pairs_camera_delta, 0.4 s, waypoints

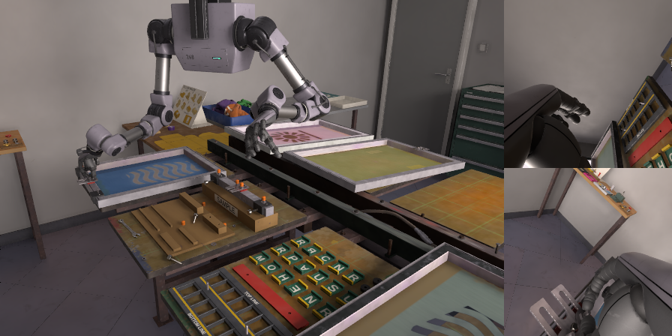R -673 39 1628, 1 93 36, -76 -23 61, 0, tips 15 35 108, 22 55 109, 5 45 64, -12 43 56, -28 40 52. L 38 -42 1164, 30 91 -30, 71 0 70, 96, tips 15 12 123, 26 -105 124, 5 -106 125, -16 -106 122, -40 -102 103. Base. Camera 668, 0 -93 -36

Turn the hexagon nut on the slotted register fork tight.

R: position x=-3 y=+2 z=-1 rotation rx=+0.2 ry=-32.6 rz=-12.8 grip=+2 thumb thumb_x=+0 thumb_y=-3 thumb_z=+0 index index_x=+0 index_y=+2 index_z=+0 middle middle_x=+0 middle_y=-1 middle_z=+1 ring ring_x=+0 ring_y=-1 ring_z=+2 little little_x=+0 little_y=-1 little_z=+0 | base forward=+0 left=+0 turn_left=+0.0
